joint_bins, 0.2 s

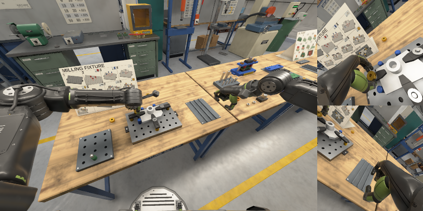R joints 101 76 -102 106 87 -51 8, 491 -333 165, 0 0 -100, 91 42 0, 21, tips 16 21 106, 17 72 108, 6 44 74, -10 40 66, -21 39 60. L joints 90 30 -103 105 50 -85 105, 519 115 91, 0 0 -100, -92 -39 0, 35, tips 15 -22 124, 24 -71 125, 7 -72 125, -10 -40 65, -22 -39 59. Torso joints 459. Base. Head -1 46. Camera 104 -3 569, 69 -1 -72, -2 -100 0

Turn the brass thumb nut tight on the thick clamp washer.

128 128 128 128 128 128 128 56 128 128 128 128 128 128 128 128 128 128 128 128 128 128 128 118 103 141 96 147 79 187 91 128 128 128 128 128 128 128 128 128 128 128 129 128 128 128 128 128 128 128 128 128
